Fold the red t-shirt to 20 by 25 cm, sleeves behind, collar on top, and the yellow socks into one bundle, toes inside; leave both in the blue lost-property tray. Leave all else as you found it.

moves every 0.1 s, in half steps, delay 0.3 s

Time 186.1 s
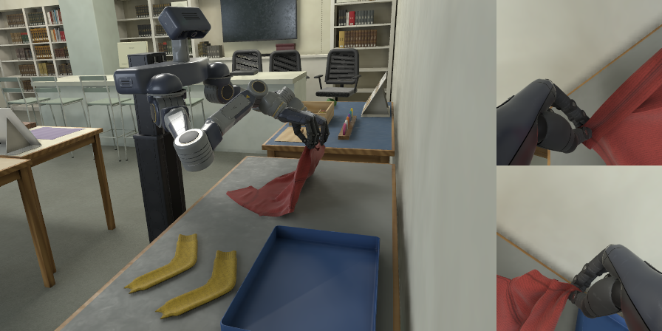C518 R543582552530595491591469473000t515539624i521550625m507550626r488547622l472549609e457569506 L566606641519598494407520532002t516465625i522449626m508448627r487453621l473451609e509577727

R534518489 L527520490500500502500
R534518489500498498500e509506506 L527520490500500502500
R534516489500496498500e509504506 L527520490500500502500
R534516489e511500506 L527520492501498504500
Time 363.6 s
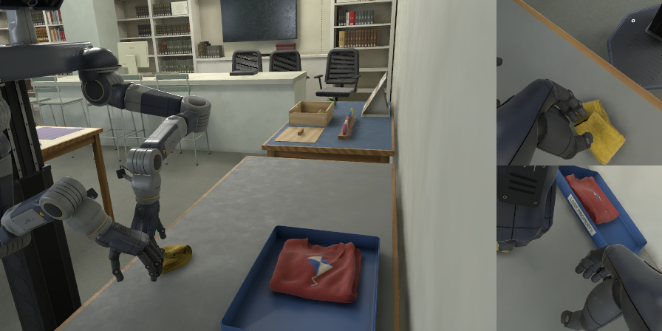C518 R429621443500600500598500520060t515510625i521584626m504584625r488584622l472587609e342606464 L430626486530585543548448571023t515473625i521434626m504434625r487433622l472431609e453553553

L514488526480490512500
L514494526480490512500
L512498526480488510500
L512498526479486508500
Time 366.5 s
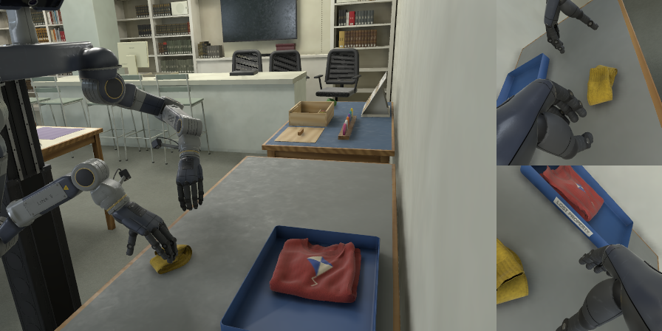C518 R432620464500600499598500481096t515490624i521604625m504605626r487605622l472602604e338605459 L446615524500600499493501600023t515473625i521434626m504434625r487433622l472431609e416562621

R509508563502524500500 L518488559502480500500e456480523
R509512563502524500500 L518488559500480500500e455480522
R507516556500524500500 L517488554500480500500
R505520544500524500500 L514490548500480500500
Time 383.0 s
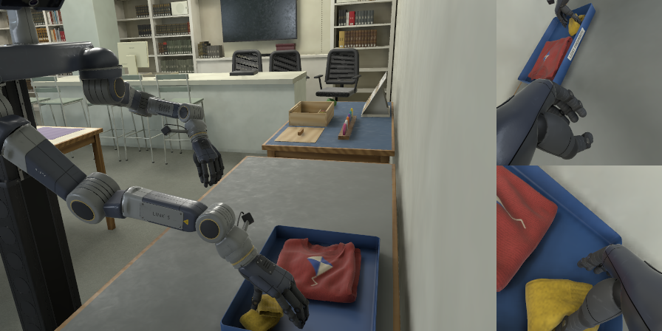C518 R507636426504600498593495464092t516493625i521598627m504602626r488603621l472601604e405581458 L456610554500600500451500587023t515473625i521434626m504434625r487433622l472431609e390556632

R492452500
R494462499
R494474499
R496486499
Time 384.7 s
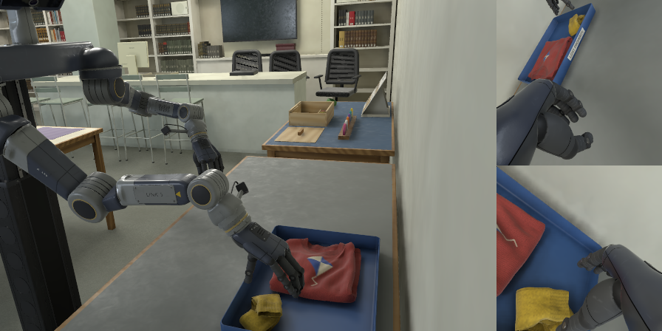C518 R505619426504600498593495464093t515492624i521598627m504602626r488603621l472601604e405581460 L456610554500600500451500587023t515473625i521434626m504434625r487433622l472431609e390556632

R492498489500526500500
R491498488502530502500
R494496489502530502500
R494498489500530500500
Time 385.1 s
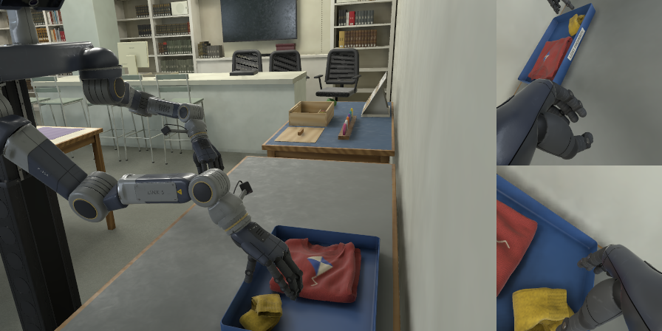C518 R504619425504600498589495454093t515492624i521598627m504602626r488603621l472601604e405581461 L456610554500600500451500587023t515473625i521434626m504434625r487433622l472431609e390556632

R492498489500530500500
R491496488500530500500
R491496488500530502500
R491498488500530502500
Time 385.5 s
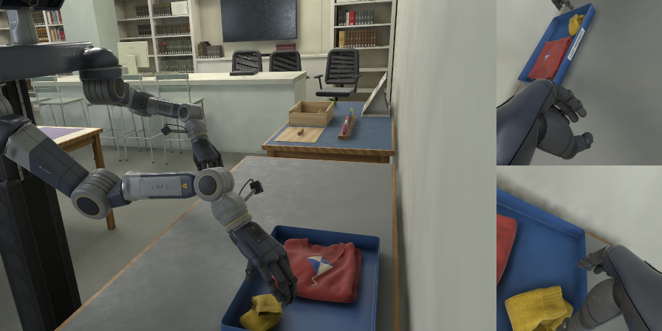C518 R503619423503600498576497435093t515492624i521598627m504602626r488603621l472601604e406580462 L456610554500600500451500587023t515473625i521434626m504434625r487433622l472431609e390556632

R491498488500530500500
R491498488502530500500
R493496487502530500500
R491498488500530502500
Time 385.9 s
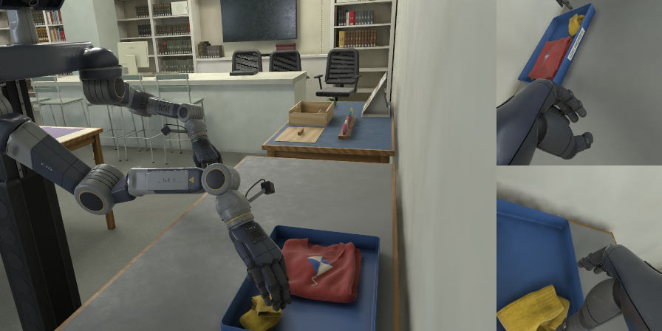C518 R502618421502600498559497420093t515492624i521598627m504602626r488603621l472601604e408577462 L456610554500600500451500587023t515473625i521434626m504434625r487433622l472431609e390556632

R492498489500530502500
R492496489500530500500
R491496488502530500500
R491498488502530502500
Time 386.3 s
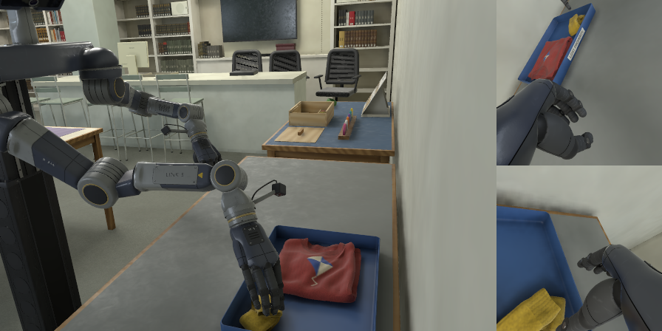C518 R501618418501600498539498408093t515492624i521598627m504602626r488603621l472601604e412572461 L456610554500600500451500587023t515473625i521434626m504434625r487433622l472431609e390556632

R492498489502528502500
R492498491500524500500
R491496494500518500500
R489496496500512500500
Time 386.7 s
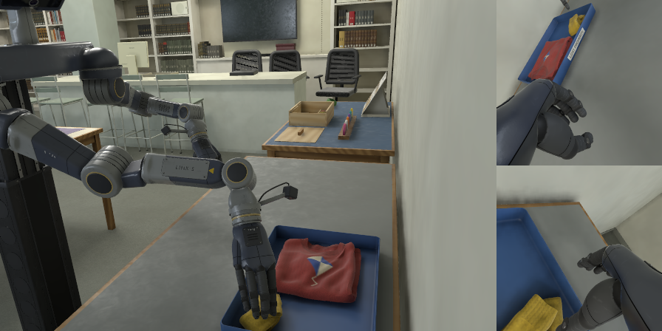C518 R500618416500600499517499402093t515492624i521598627m504602626r488603621l472601604e416564458 L456610554500600500451500587023t515473625i521434626m504434625r487433622l472431609e390556632

hold
hold
hold
hold
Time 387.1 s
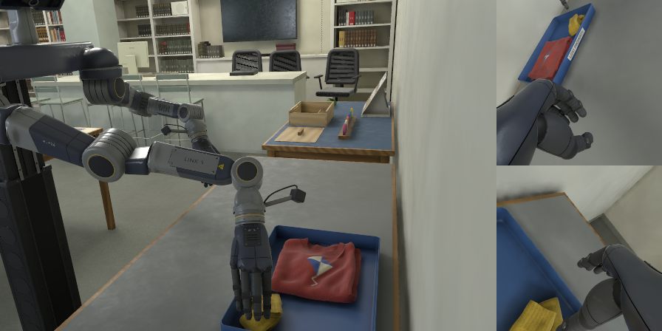C518 R499617414500600499503499400093t515492624i521598627m504602626r488603621l472601604e420554455 L456610554500600500451500587023t515473625i521434626m504434625r487433622l472431609e390556632

R492496502500496500500t500498499i500506498m500503499r500502500l500502499 Lt500504500i500496500m500496500r500496500l500496500
R484494503500492500500 L496498501500498500500t500512500i500488500m500488500r500490500l500489500
R473490506500486500500i500506498m500502500 L494496501500496500500t500520500i500480500m500485501r500483500l500481500
R465486509502482500500t500499500 L492494502500496500500t500525500i500475500m500481501r500477500l499477497
R457484511500478500500e459570537 L492494502500494500500t500525500i500477500m500477501r501477501l500478494
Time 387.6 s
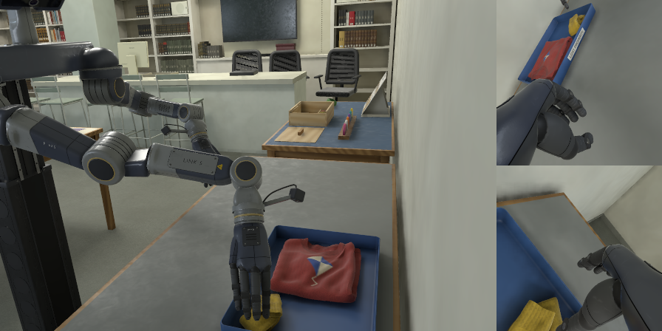C518 R498617415500600499504499400095t515491624i521599626m504603625r488604621l472602603e419556455 L456610554500600500451500587027t515474625i521432626m504432625r487431622l472429609e390556632

R451482512500474500500 L492494502502494500500t500519499i500482499m500478500r500480499l500485494
R449482513500474500500 L492494502502494500500m500485499r500487499
R449482511500474500500 L492496502500494498500t500504499
R449482513500472500500 L492496502500494498500
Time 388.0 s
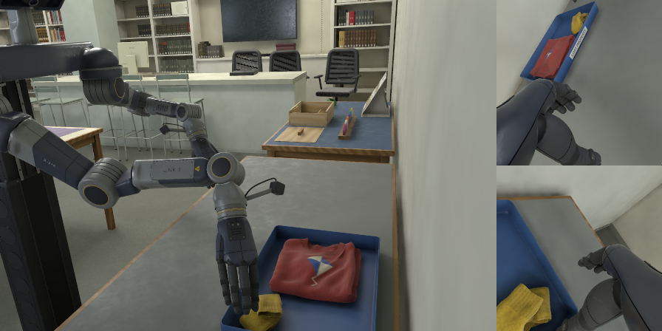C518 R490614417500600499519500402096t515489623i521600626m504605625r488604621l472603603e411574463 L455609555500600500447500585084t515504625i521402626m504407627r488405623l472402605e388556632

R449484513500472500500 L492494502500494500500
R448486513500474500500 L492494502500494500500
R448488513500474500500 L493494504500494500500
R448490513500474502500 L492494502500494500500
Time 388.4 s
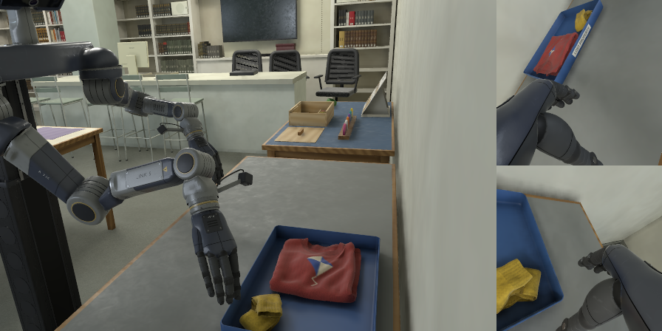C518 R480611420500600499539499408096t515490624i521600626m504604625r488604621l472603603e400586467 L454608555500600500444500583096t515510624i521396625m504396626r487395622l472397603e386556633

R446492513500476502500 L492496502500494500500
R446494513502478500500 L492496502500494500500
R446494513502478500500 L492496502500494500500
R444494514500478502500 L492496502500494500500
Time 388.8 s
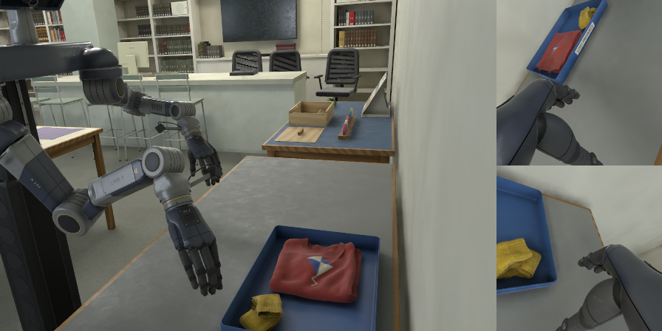C518 R468608423500600499556499417096t515490624i521600626m504604625r488604621l472603603e389594468 L452607556500600500440500580096t515510624i521396625m504396626r487395622l472397603e384556633

R444492514500478500500 L492494502500496500500
R443494512500478500500 L492494502500496500500
R441494512500478502500 L493496504500494500500
R441494512502478502500 L492496502500494500500e494494501
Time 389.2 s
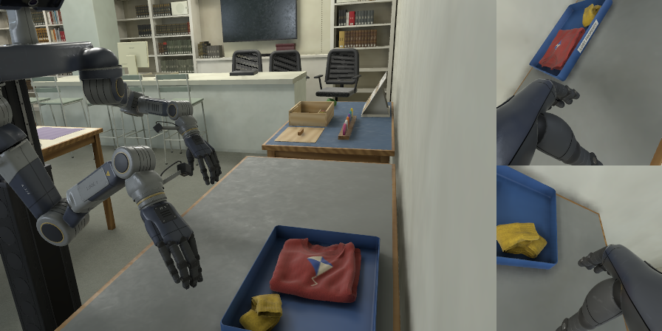C518 R457607426500600499570499428096t515490624i521600626m504604625r488604621l472603603e379600468 L451607556500600499436500577096t515510624i521396625m504396626r487395622l472397603e381556633

R442496514502478500500 L492496502502494500500e495490505
R439496513500478500500 L492496502502494500500e499484506
R437496513500478500500 L492496502500494500500e500476508
R437496513502478502500 L492496502500494500500e502472508
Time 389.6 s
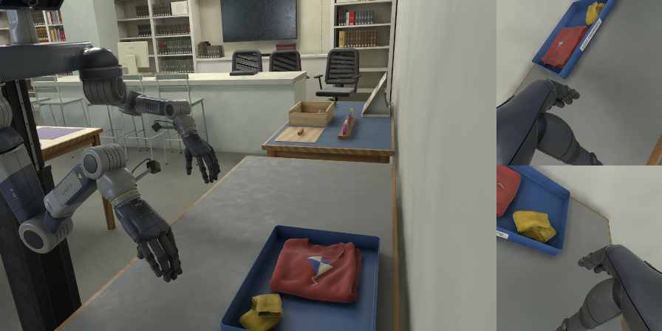C518 R444606429500600499581499441096t515490624i521600626m504604625r488604621l472603603e368603467 L450606557500600500433500575096t515510624i521396625m504396626r487395622l472397603e379555633

R439498513502478502500 L492496502500494500500e502470508
R445498511500480500500 L494498501500494500500e502474508
R451498512500482500500 L494498501e501478506
R463500508500486500500 L496496501500498500500e501486504
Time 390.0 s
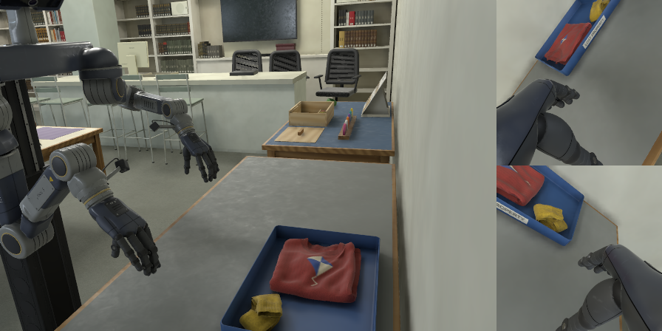C518 R431605432500600500590500456096t515490624i521600626m504604625r488604621l472603603e356606465 L449605558500600500430500571096t515510624i521396625m504396626r487395622l472397603e379551634

R473500506500492500500 L496498501500498500500e500490502
R484500503500496502500 Le498494502
hold
hold
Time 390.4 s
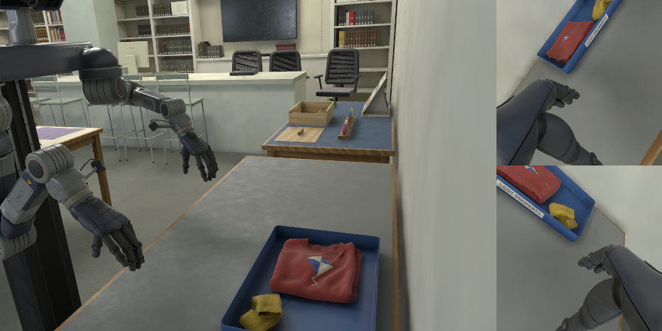C518 R422605435501600499594499467096t515490624i521600626m504604625r488604621l472603603e346606464 L448605558500600500428500569096t515510624i521396625m504396626r487395622l472397603e379546636

hold
hold
hold
hold
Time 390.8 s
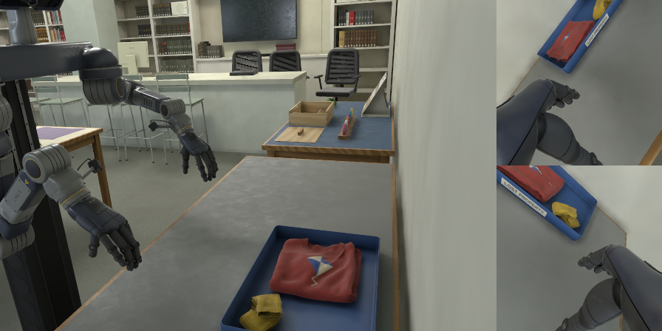C518 R421605435500600499595500468096t515490624i521600626m504604625r488604621l472603603e344606464 L448605558500600500428500569096t515510624i521396625m504396626r487395622l472397603e379545636

hold
hold
hold
hold
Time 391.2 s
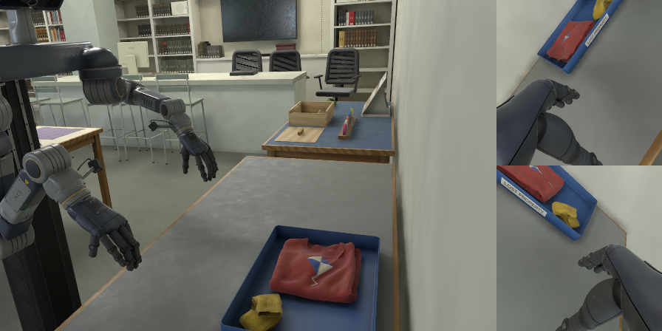C518 R421605435500600499595500468096t515490624i521600626m504604625r488604621l472603603e345606464 L448605558500600500428500569096t515510624i521396625m504396626r487395622l472397603e379545636

hold
hold
hold
hold
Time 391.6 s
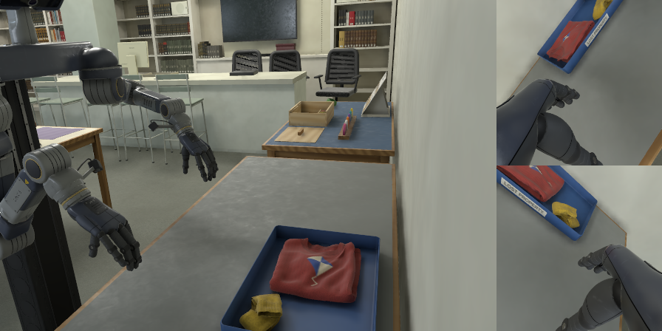C518 R421605435500600499595500468096t515490624i521600626m504604625r488604621l472603603e345606464 L448605558500600500428500569096t515510624i521396625m504396626r487395622l472397603e379545636

done
